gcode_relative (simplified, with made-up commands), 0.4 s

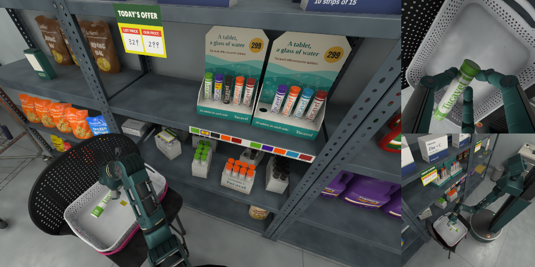R 416 383 238, 9 24 -97, -20 -95 -25, 32, tips 0 -29 158, 19 11 152, -19 11 153. Base. Head 9 43. Camera 112 14 851, 73 12 -68, 16 -99 0

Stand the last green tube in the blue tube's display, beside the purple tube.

G91 G1 X53.5 Y-46.5 Z58.4 A6.9 B-11.6 C-2.8 S17.4
